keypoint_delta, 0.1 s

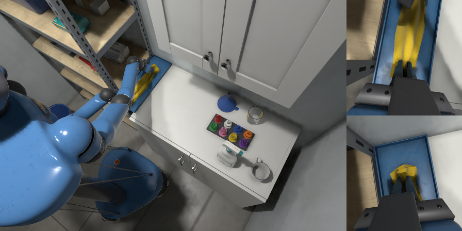R -289 1210 895, 26 88 39, 83 0 -56, 13. L -422 1210 692, 26 88 40, 83 1 -55, 12. Base. Camera 1246, -10 91 41, 99 11 0

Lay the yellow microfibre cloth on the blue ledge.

R500501500467500523533500478 L500501500533499478467499523 B500500500
